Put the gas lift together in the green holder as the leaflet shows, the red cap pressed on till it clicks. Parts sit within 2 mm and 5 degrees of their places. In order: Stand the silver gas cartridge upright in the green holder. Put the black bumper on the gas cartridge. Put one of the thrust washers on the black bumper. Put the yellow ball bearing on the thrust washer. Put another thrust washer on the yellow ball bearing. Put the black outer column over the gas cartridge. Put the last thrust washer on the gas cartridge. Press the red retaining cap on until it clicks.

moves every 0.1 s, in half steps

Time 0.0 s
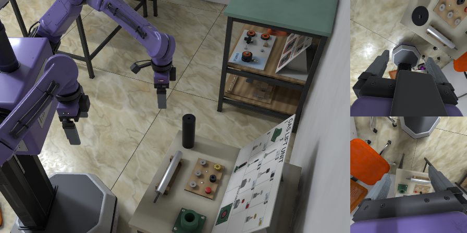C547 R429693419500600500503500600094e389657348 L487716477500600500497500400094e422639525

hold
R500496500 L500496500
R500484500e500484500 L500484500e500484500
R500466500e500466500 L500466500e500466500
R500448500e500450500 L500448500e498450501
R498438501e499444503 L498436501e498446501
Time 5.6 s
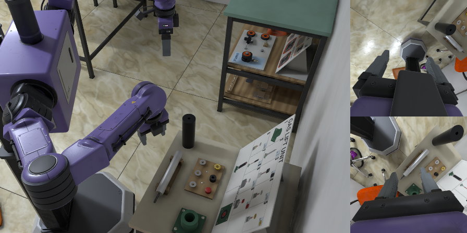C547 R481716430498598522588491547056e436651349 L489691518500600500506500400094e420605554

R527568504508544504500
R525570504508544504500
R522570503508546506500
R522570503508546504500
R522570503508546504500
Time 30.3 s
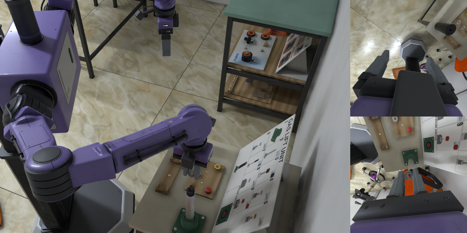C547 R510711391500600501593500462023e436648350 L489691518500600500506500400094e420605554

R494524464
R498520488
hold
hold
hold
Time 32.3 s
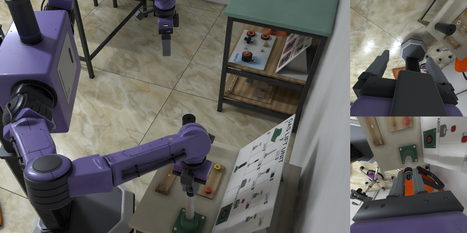C547 R509721386500600500593500462023e436652349 L489691518500600500506500400094e420605554

hold
R500504500
hold
L500500500
hold
R500502500500500500517
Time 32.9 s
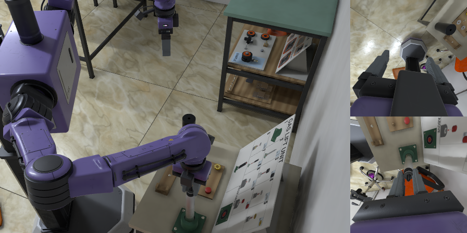C547 R509722386500600500593500462024e436652349 L489691518500600500506500400094e420605554

hold
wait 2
R500500500
R500490500
R500476500
R504454507500500500503
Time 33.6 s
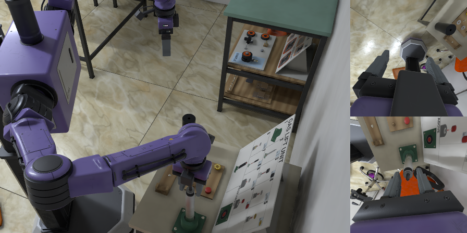C547 R509721386500600500593500462040e436652349 L490691518500600500506500400094e420605554

R508444518
R524454547
R537478574
R552502599
R557520609
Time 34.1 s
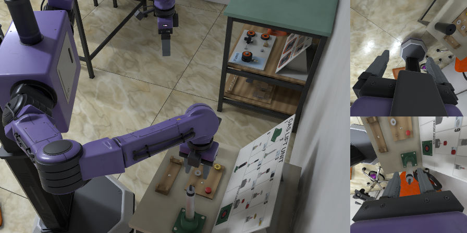C547 R515713398499600500593501462043e444646356 L489691518500600500506500400094e420605554

R556542612
R552562607
R546582594
R543594585
R539602580
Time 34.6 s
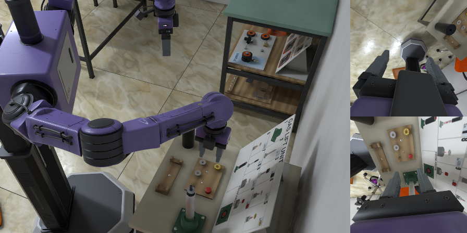C547 R526727420499600500593501462043e461650374 L489691518500600500506500400094e420605554

R538606576
R538608576
R537606574
R532602563
R527596548
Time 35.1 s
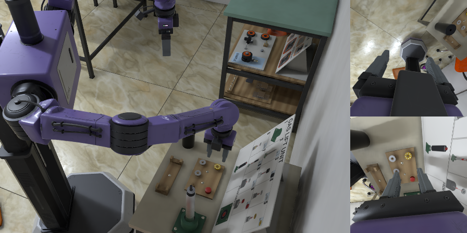C547 R534750437499600500593501462043e471665392 L489691518500600500506500400094e420605554

R516576528
R509554514
R503528503
hold
R501502497499502498500
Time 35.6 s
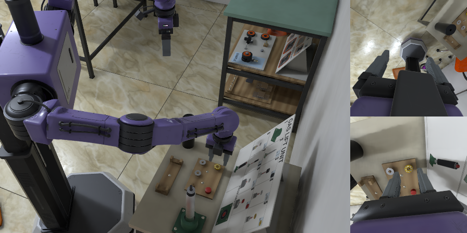C547 R537761441499600500593501462043e473673398 L489691518500600500506500400094e420605554

hold
R500500500
hold
R500502500
R500510500
R500522500
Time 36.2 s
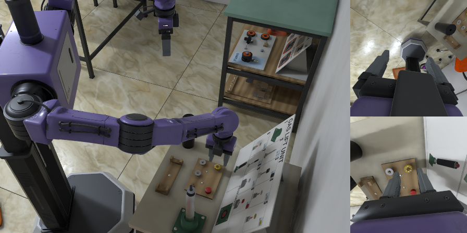C547 R537762441500600500592500461043e473673398 L489691518500600500506500400094e420605554

R498534501
R498542501
R498540501
R500532500
R500518500
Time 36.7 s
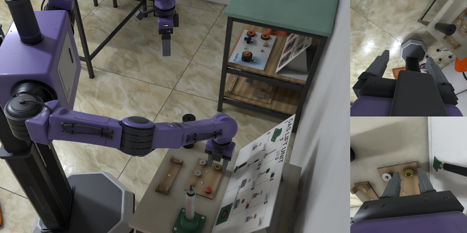C547 R536770441500600500592500462043e472678401 L489691518500600500506500400094e420605554

hold
hold
R500500500500498500460
R500500500500498500460
R500500500500500500460
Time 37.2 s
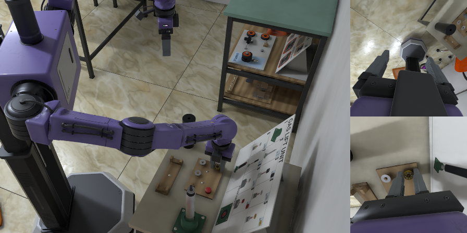C547 R537771441500600500593500462023e472679401 L489691518500600500506500400094e420605554

hold
hold
hold
R500488500
R499472498
R498442494
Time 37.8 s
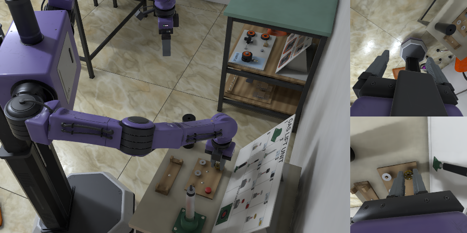C547 R537768441500600500592500462023e472678400 L490691518500600500506500400094e420605554

R494416487
R485396473
R475388456
R467390437
R463394426
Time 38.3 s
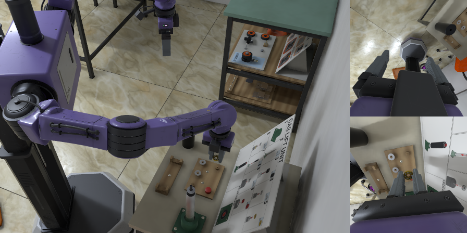C547 R532745432501600500592499462023e470662387 L489691518500600500506500400094e420605554

R459398421
R459398421
R459398421
R459398421
R456402418
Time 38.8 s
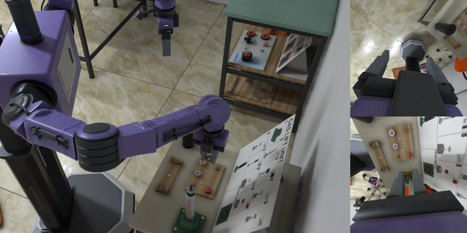C547 R523723414501600501592499462023e457649369 L489691518500600500506500400094e420605554

R453412410
R448430401
R446450394
R447476397
R453498410
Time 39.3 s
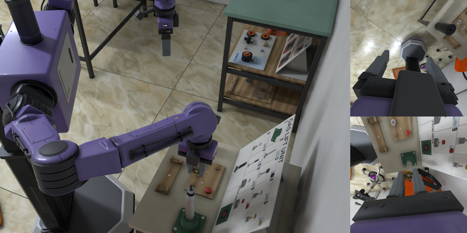C547 R512710393501600501592500462023e440646353 L489691518500600500506500400094e420605554

R467518439
R482526466
R494520487
R499510496
R500502500
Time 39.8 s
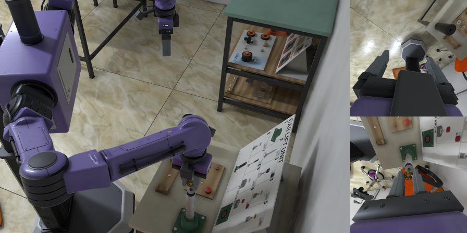C547 R509714386500600500592500462023e435649349 L490691518500600500506500400094e420605554

hold
hold
R500502500
R503504501
R503508501
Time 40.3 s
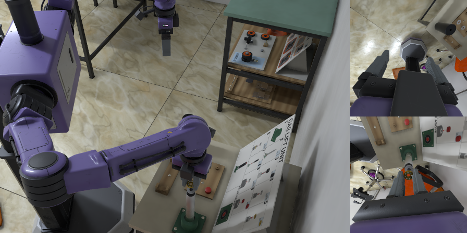C547 R509715386500600500592500462023e435649349 L489691518500600500506500400094e420605554

R501510502
R500512500
R500512500
R500512500
R500512500
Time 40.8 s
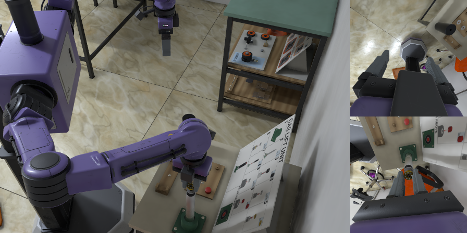C547 R509717386500600500592500462023e435650349 L489691518500600500506500400094e420605554

R500512500
R500512500
R500510500
R498510501
R498512501
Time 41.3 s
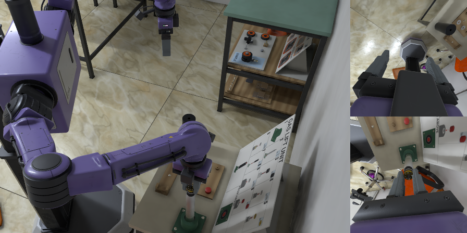C547 R509720386500600500592500462023e436651349 L489691518500600500506500400094e420605554

R500512500
R500510500
hold
hold
hold
R500500500500500500517
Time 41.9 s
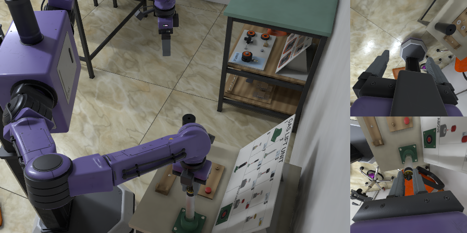C547 R509721386500600500592500462023e436651349 L489691518500600500506500400094e420605554

hold
hold
hold
R500494500
R500482500
R500464506
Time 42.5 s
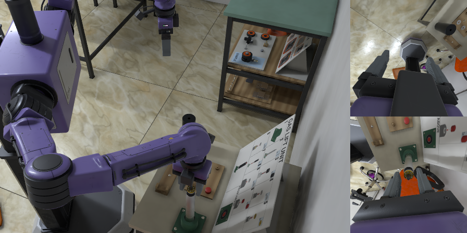C547 R509721386500600500592500462040e436651349 L489691518500600500506500400094e420605554

R504448518500500500503
R508454544
R514476575
R519508601e556490542
R521536615
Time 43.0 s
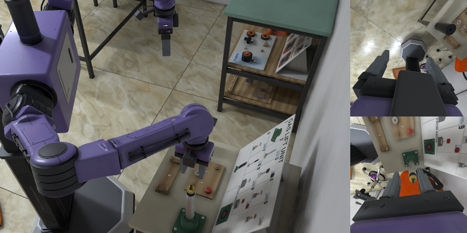C547 R511714398500600500592500462043e441646354 L489691518500600500506500400094e420605554

R522564611
R518586599
R516602587501500497500
R513612578
R512616574
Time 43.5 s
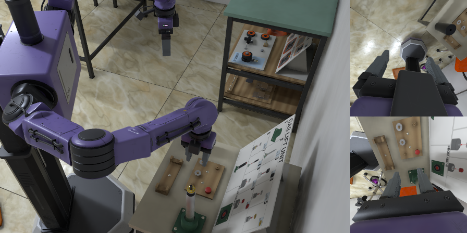C547 R515732420500600499592500462043e456651367 L489691518500600500506500400094e420605554

R514616573
R514614567
R510610556
R506594538
R504568520
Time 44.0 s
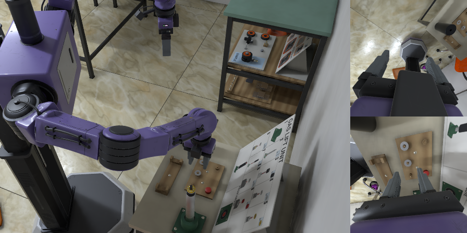C547 R518757433499600500592500462043e467664379 L490691518500600500506500400094e420605554

R503542508
hold
hold
hold
R499510498
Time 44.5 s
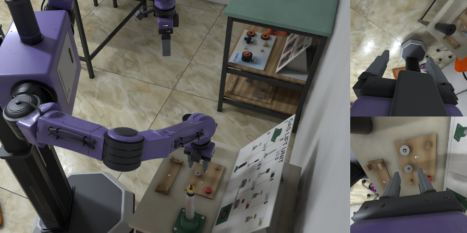C547 R518762434500600500592500462043e467667381 L489691518500600500506500400094e420605554

R500522500
R500536500
R500544500
R500540500
R500532500
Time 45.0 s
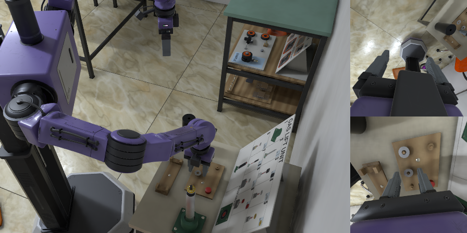C547 R518769434500600500592500462043e468671382 L489691518500600500506500400094e420605554

R500516500
hold
hold
R500500500500500500460
R500500500500500500460
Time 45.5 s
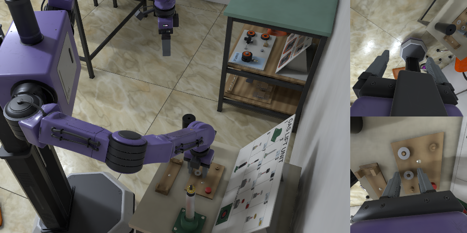C547 R518771434500600500592500462041e468672383 L489691518500600500506500400094e420605554

R500500500500500500460
hold
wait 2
R500490500
R500476500
R499448498
